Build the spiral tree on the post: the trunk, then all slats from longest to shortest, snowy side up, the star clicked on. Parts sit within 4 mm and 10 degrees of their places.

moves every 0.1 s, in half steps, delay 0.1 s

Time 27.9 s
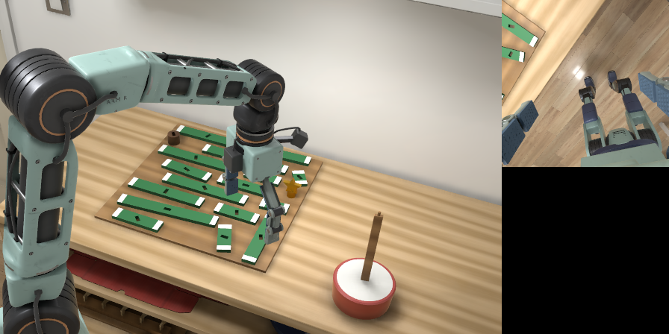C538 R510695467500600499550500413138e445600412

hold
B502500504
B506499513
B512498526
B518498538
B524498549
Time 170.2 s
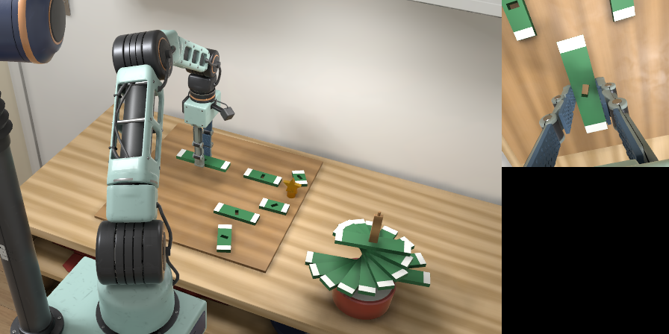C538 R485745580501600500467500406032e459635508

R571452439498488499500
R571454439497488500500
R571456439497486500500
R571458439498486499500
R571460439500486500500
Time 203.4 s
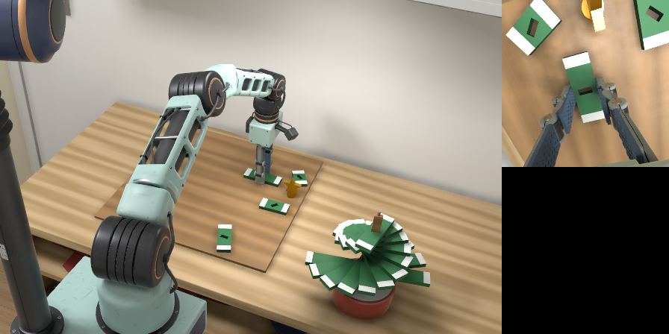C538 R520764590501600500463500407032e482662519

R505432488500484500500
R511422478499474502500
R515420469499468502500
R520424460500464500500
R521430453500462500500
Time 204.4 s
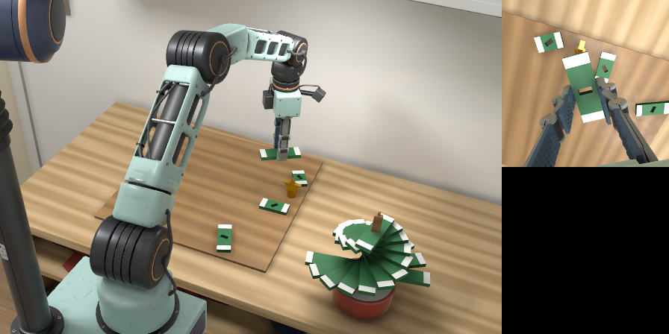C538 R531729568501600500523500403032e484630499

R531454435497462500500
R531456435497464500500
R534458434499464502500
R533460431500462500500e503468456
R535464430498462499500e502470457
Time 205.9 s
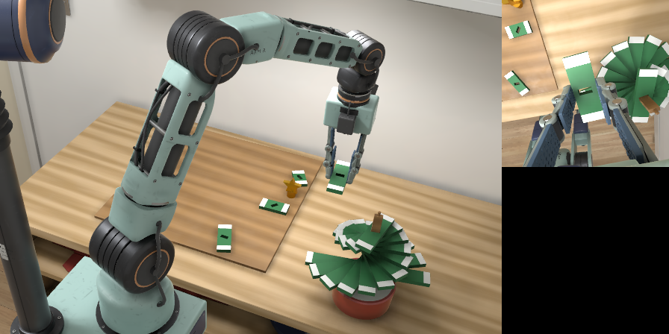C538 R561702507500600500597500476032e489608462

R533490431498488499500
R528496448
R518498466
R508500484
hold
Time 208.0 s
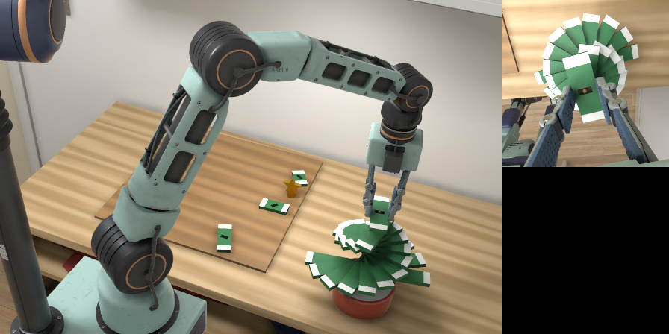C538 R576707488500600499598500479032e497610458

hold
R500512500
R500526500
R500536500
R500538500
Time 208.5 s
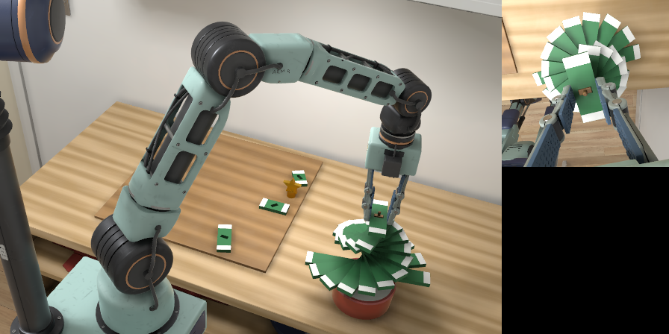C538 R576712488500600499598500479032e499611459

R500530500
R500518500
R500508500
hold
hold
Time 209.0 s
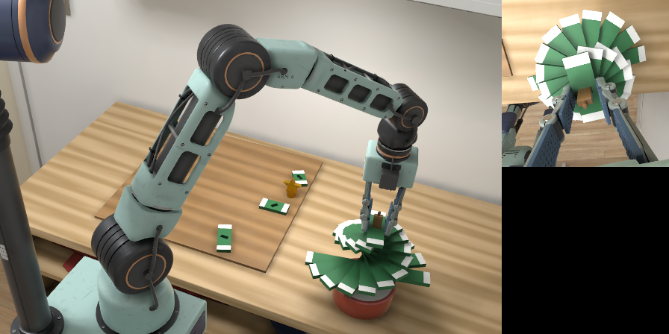C538 R576717488500600499598500479032e500612460

R500500500500500500510
hold
hold
hold
R500500503
R502490517
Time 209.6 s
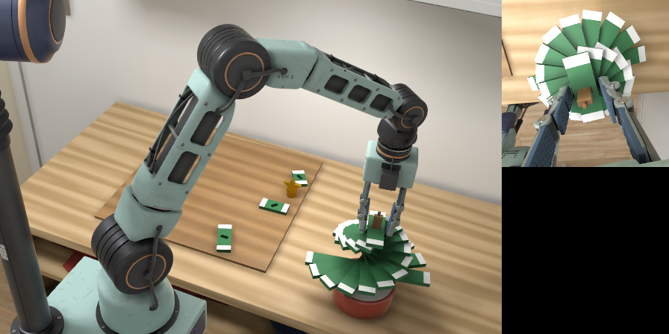C538 R576717488500600499598500479043e500612460

R505480535
R501472558499498502500
R493470575497496500500
R474478582496494499500
R452492580494494501500
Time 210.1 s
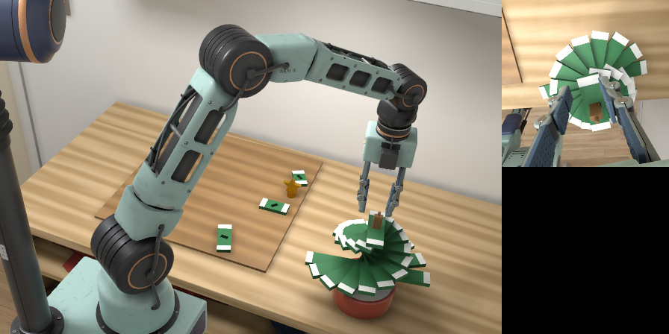C538 R575711502500600498598500481043e500614466

R434508570494494501500
R420524559494494501500
R412534547494494501500
R411540538494494501500
R412544531493494502500
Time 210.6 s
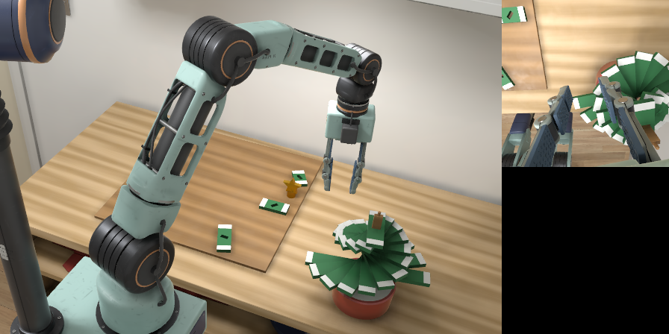C538 R553717520500600491599499487043e492613472

R410546527493494502500
R408550523494494501500
R409552519494494501500
R412554516494494501500
R413558514495494503500
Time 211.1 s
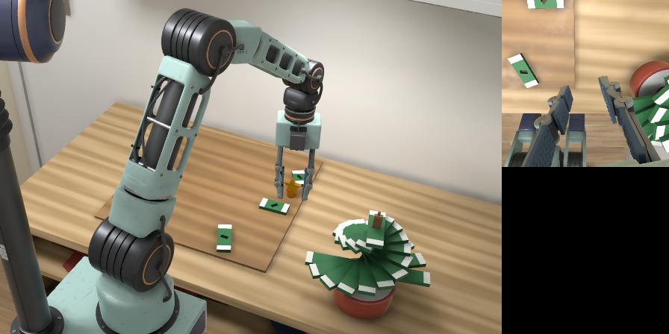C538 R528731526501599485600498493043e484613477

R416558511495494503500
R417560509494494501500
R416564508494494501500
R420564506494496501500
R432562504496496502500
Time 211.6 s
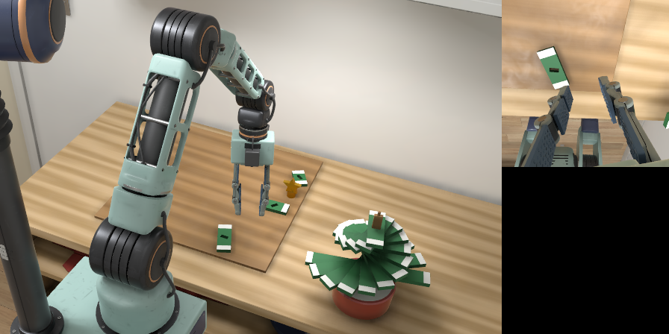C538 R505748529501598479600499498043e478617487

R449556502
R467544502
R483530502
R493516499
hold
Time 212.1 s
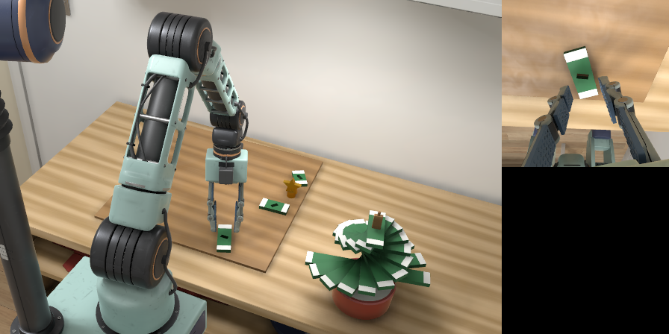C538 R496759529501598479600499499043e477621493

R500500500
hold
R502502501
R502510501
R500520500
R500526500
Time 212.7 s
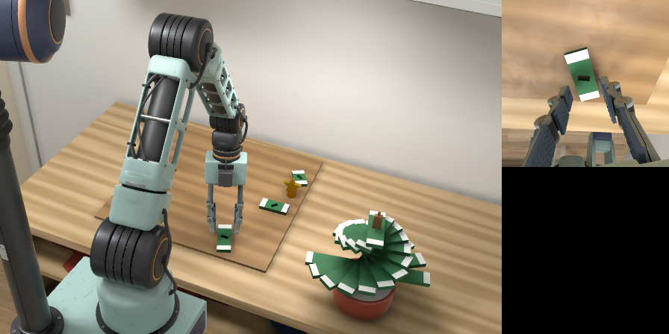C538 R496761529500598479600500500043e478623494

R500526500
R500522500
R500516500
R500508500
hold
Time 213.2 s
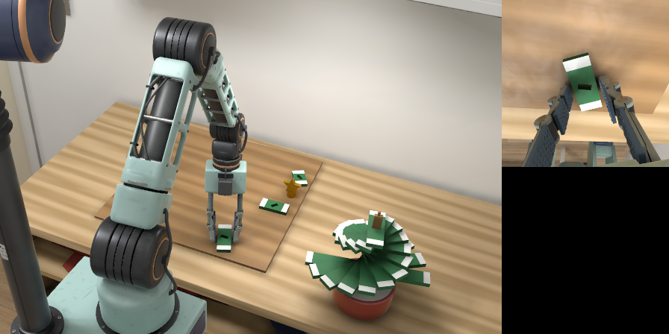C538 R496766529500598479600500500043e478625497

hold
R500500500500500500480
hold
hold
hold
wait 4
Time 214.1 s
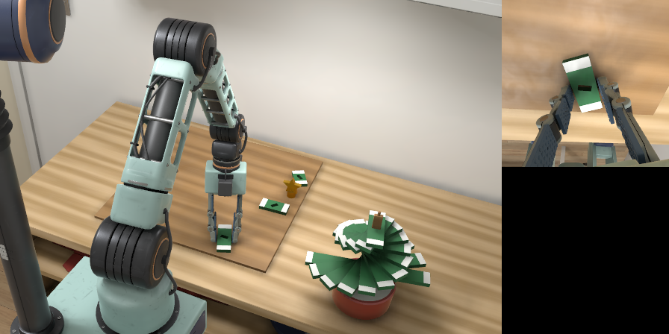C538 R496767529500598479600500500033e478625497

hold
hold
hold
hold
R501482498
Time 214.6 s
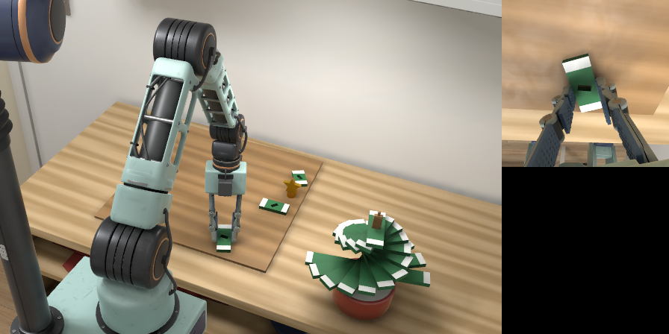C538 R496766529500598479600500500032e478625497

R505462497
R519438490500498500500
R532424483500496500500
R544418474500496500500
R553420471497494500500
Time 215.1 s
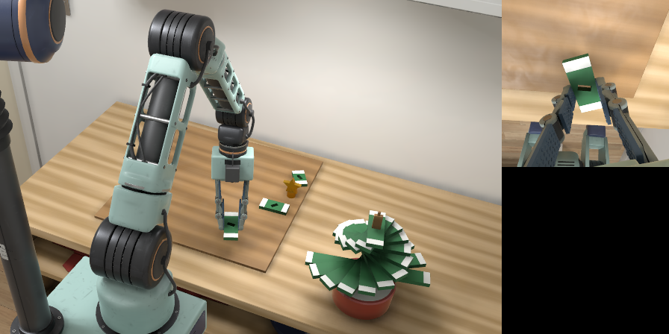C538 R503750526501598480600499502032e478616485

R558424467497494500500
R562428468498494499500
R565432465500494500500
R566432464500494500500
R569436464498494499500
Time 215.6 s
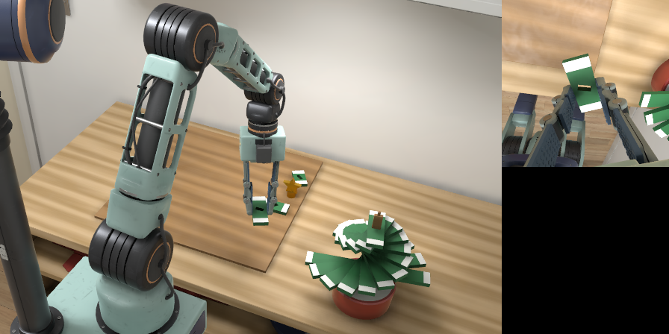C538 R522727515502598480600500508032e480608471

R569438464498494499500
R570440462497494500500
R573440462498494499500
R574444460500494500500
R574446460500494500500
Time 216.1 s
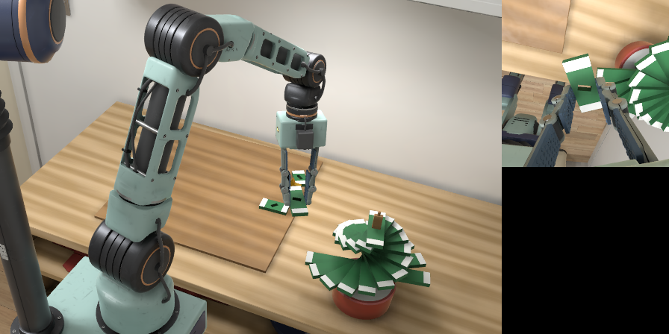C538 R542711504503598479599500514032e482606463

R577450460498494499500
R577454460498494499500
R569462464
R558472467
R543486476498498499500
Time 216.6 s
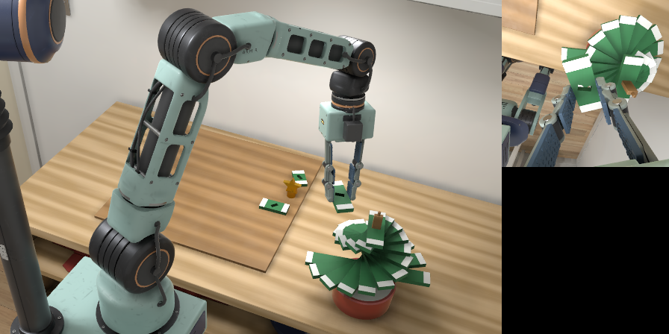C538 R559701495503598479599500517032e487607461

R530494486
R514498493
hold
R500500500
hold
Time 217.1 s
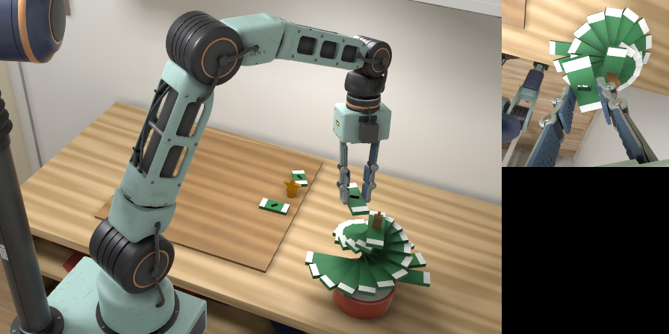C538 R563700493504598478598500518032e489607461

R503500500
R516500493
R531500487
R545502483
R551504482501500498500
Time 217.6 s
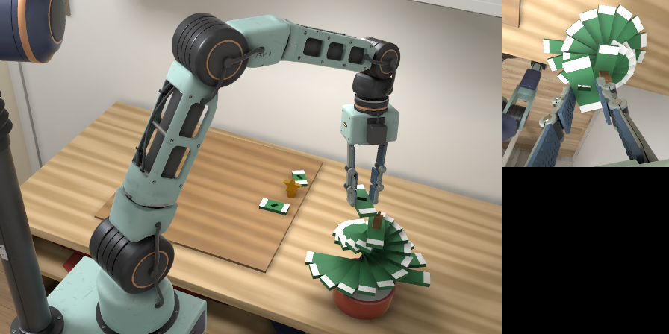C538 R569700490504598478598500518032e493609462

R541508485
R527510489
R514512496
R504512501
R500514500
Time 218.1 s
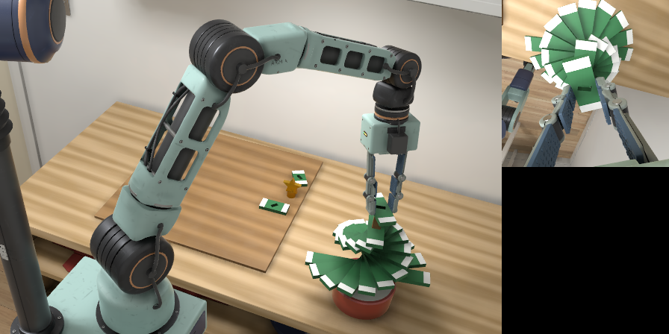C538 R576703488504598479598499518032e497611463

R500514500e500504510
R500514500
R499512502
R500508500
hold
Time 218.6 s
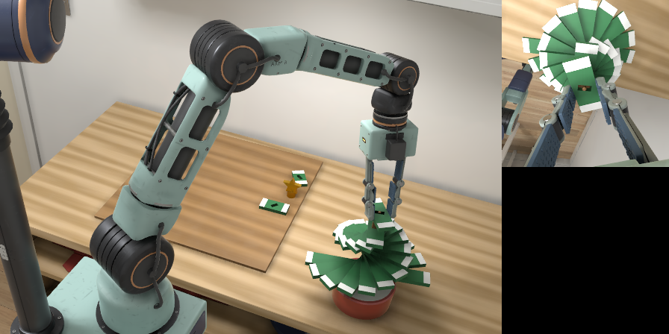C538 R576706488504598479598499518032e497612465

hold
hold
R500508500
R500520500
R500528500
R500526500
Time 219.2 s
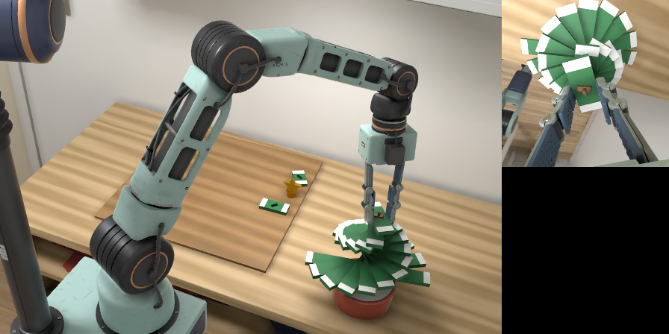C538 R576710488504598479598499518032e498613466

R500522500
R500516500
R500508500
hold
hold
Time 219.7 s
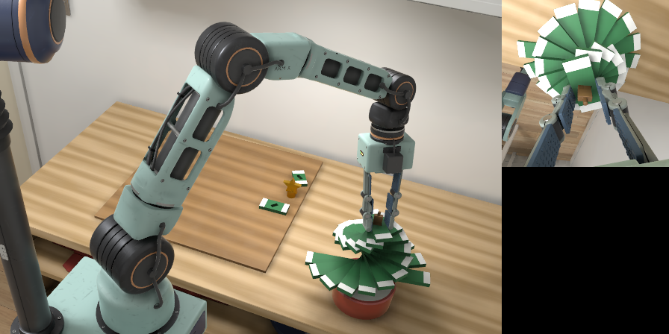C538 R576714488505598479598499518032e499613466

R500500500502500501510
hold
hold
hold
R499498502
R497488513500498500500
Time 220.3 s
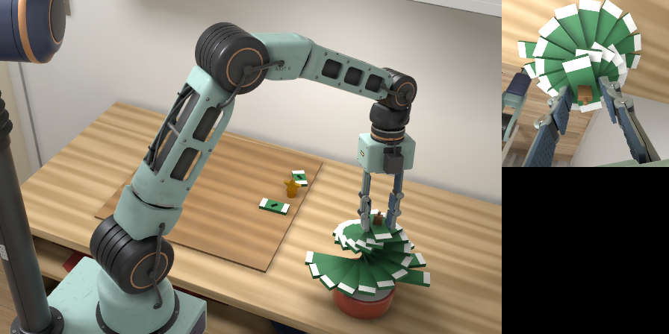C538 R576714488504598479598500518043e499613466

R491476529500496500500
R477476553502486501500
R464482574502476504500
R457498584505470504500
R450516586506468505500
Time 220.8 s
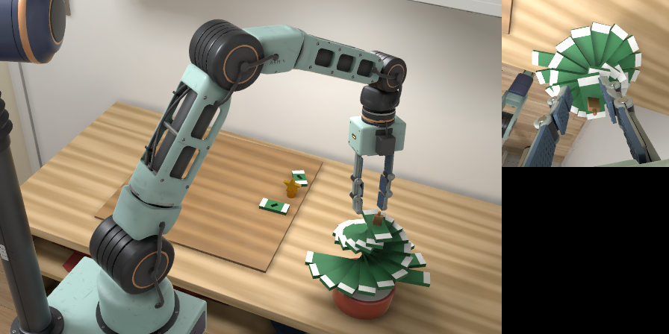C538 R569709504505598482594501534043e496613469

R447530583506466505500
R447538580506466505500
R446544578506466505500
R448548576506468505500
R447554573506468505500
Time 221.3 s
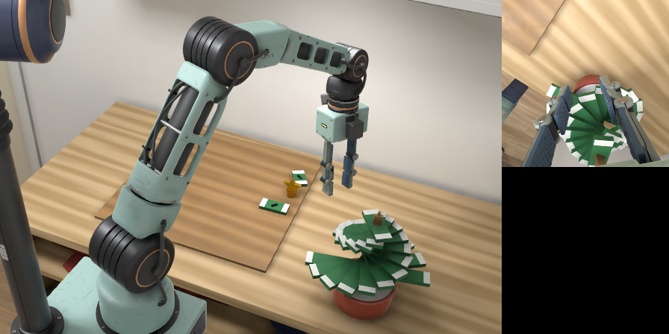C538 R554720526505599489578503562043e495616475

R450556570506466505500
R450558567506466505500
R448562569506466505500
R451564566507466504500
R451566563507468504500
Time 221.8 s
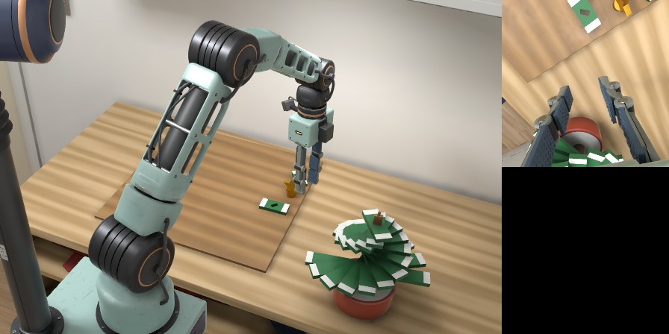C538 R542735543503600494557503582043e496622484

R452568559506468505500
R456570557506470505500
R463568548506478502500
R471560535503488500500
R482544522
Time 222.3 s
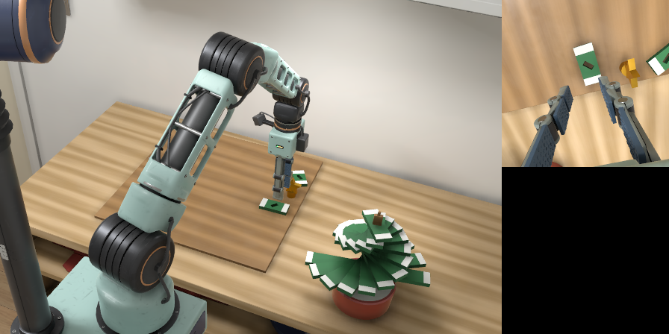C538 R529755559501600499534501594043e499633495

R493532512
R497516503502500501500
hold
hold
hold
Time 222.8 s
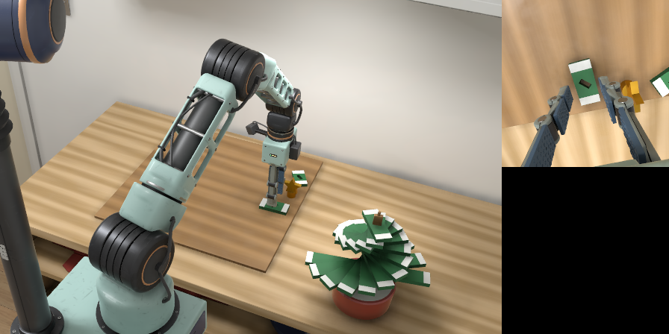C538 R528760560500600499533501594043e499636496

R500510500
R500522500
R501528498
R500526500
R500522500
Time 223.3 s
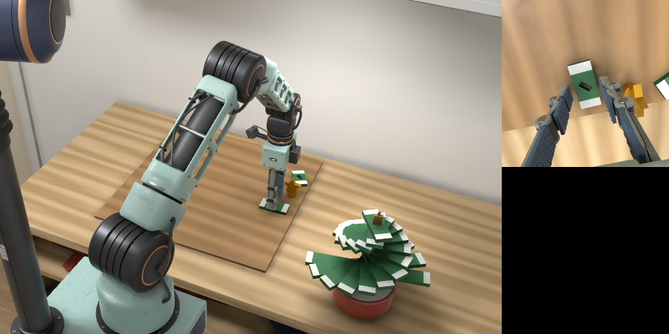C538 R528764560500600499533501594043e500638498

R500516500
R500510500
hold
hold
R500498500500500500480
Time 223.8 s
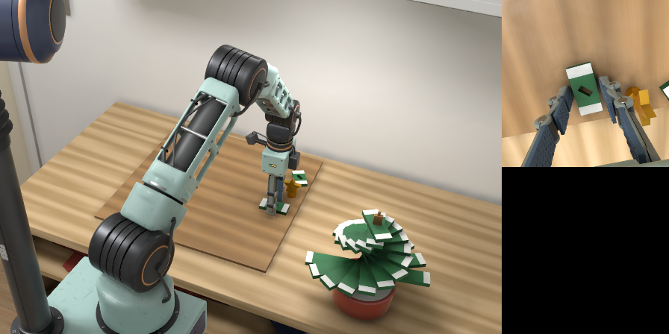C538 R528767560500600499533500594043e501640499

hold
hold
hold
hold
hold
hold
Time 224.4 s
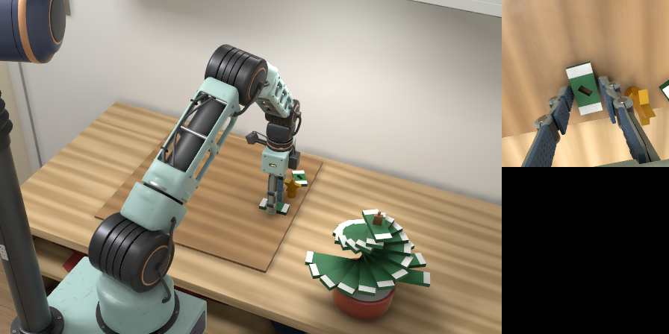C538 R528767560500600499533501594033e501640499

hold
hold
hold
hold
hold
R501482498
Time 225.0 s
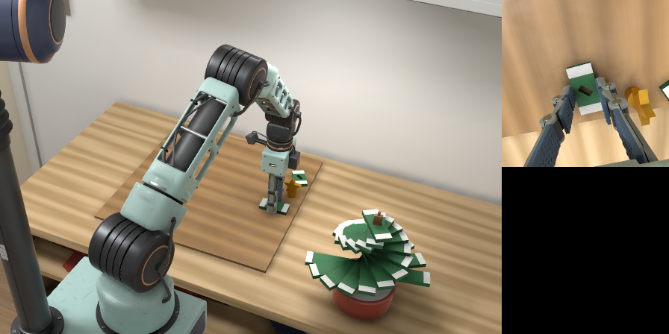C538 R528767560500600499533501594032e501640499

R504462495500502500500
R512438482500508500500
R521424471500514500500
R532416459500520500500
R538420451499522502500
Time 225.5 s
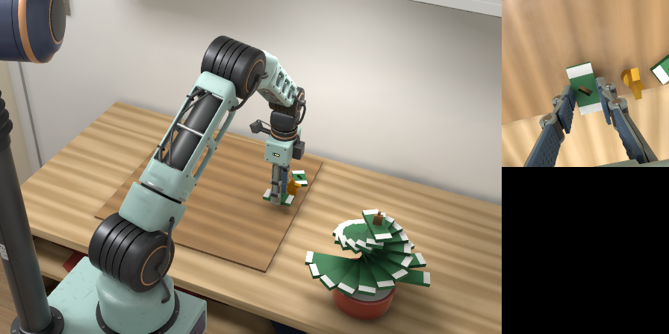C538 R532752556501600500540500591032e499629490

R540424448499520502500
R543428445499520502500
R544432440497522500500e488464459
R545434439498522499500
R547434440500522500500
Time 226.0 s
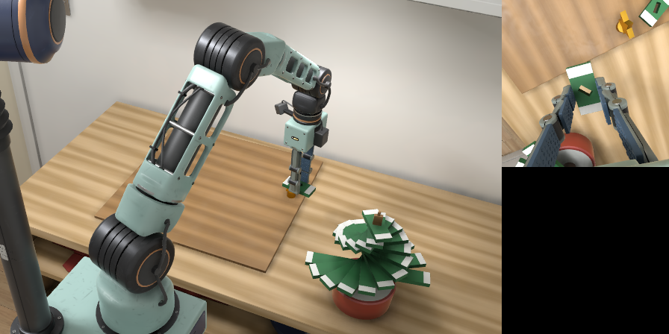C538 R543732540500600500558500581032e497618477

R548436439499522502500
R551440435499522502500
R549442434498520499500
R550442433498520499500
R552444431500522500500
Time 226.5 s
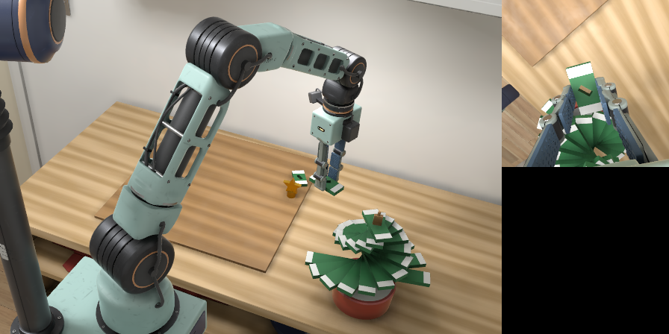C538 R556715522500600500574500568032e495612466

R553450432499522502500
R553454432499518502500
R548464439500512500500
R540474445498508499500
R529484459
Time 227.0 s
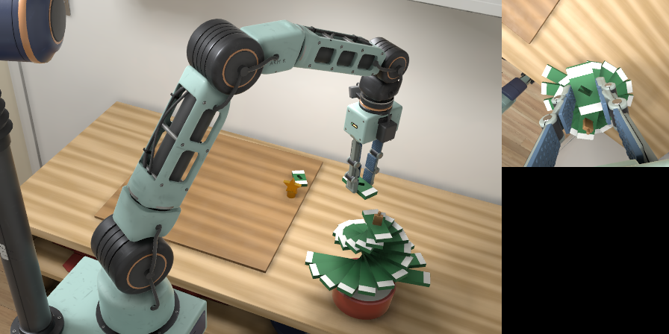C538 R570702504500600500584500555032e497610459

R520492475
R510498488
hold
hold
hold
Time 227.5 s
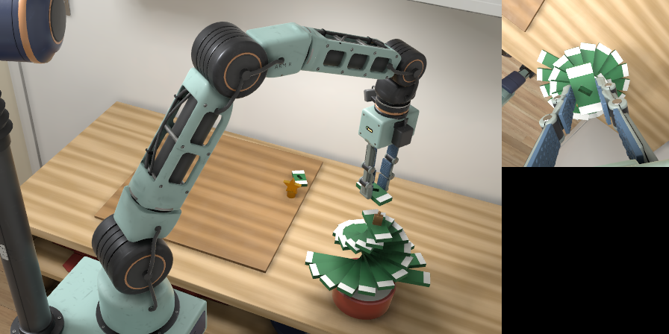C538 R574700499500600499584501554032e498610459

R503502484
R505502468
R507502457
R509502455
R507506467
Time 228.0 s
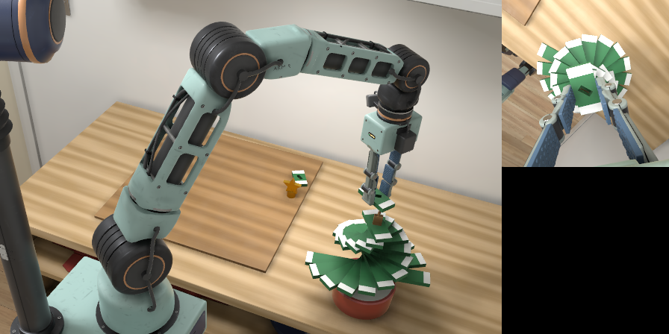C538 R575701492500600499584501554032e498609455

R502510478
R502512491
R500514497
R500514500
R500514500
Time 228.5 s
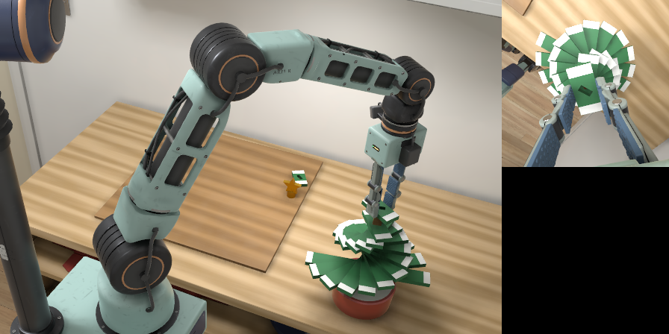C538 R576704488500600499584501554032e498609455

R500512500
R500512500501500498500
hold
R500502500
hold
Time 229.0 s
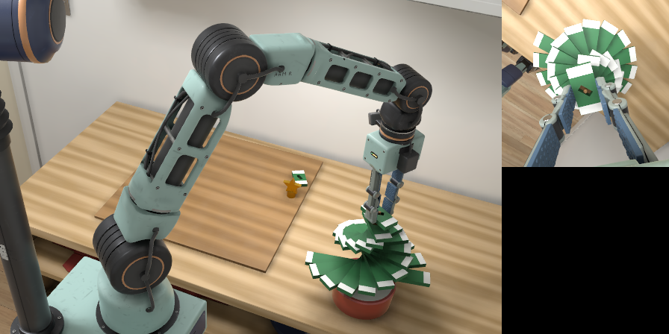C538 R576707488501600499584500554032e498609455

hold
R500512500
R500522500
R500524500
R500516500
R499510502
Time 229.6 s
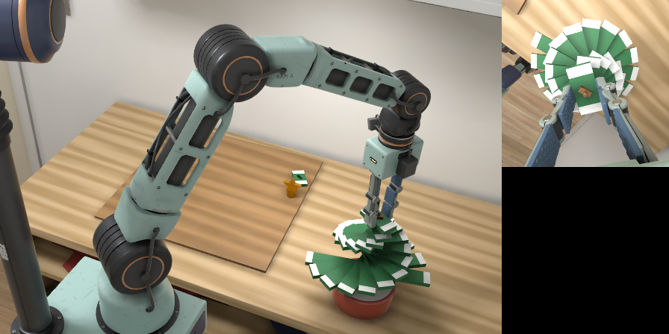C538 R576711488500600499584500554032e499610456

hold
R500500500
hold
hold
hold
R500500500500500500510
